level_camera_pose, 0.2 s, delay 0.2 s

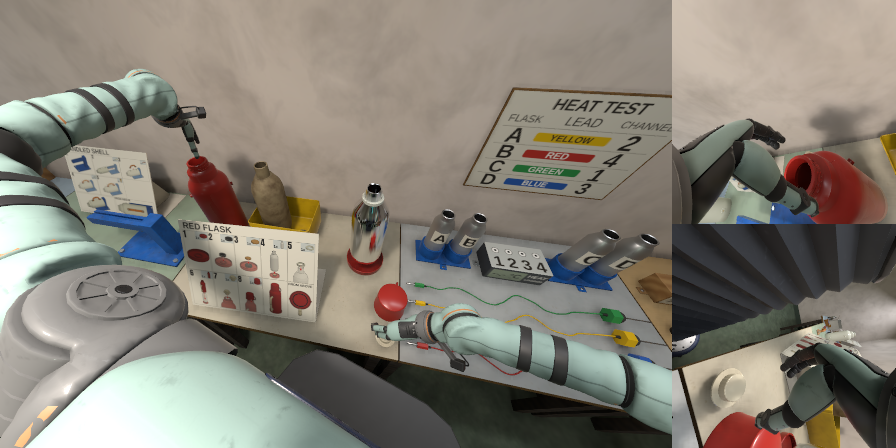R 135 623 185, -5 91 42, -99 0 -11, 60, tips 13 3 104, 17 75 105, 3 75 105. L -423 344 612, -1 100 -1, 41 0 -91, 78, tips 13 6 104, 17 -85 105, 4 -85 105. Base. Head 27 47. Camera 741, -1 75 66, 100 1 0
R534656296495591542401500489060t500500500i500500500m500500500 L394586403499600499541500409078t500500500i500500500m500500500 B500500500 E500500

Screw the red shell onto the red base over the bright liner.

L388586404501600500552500414079
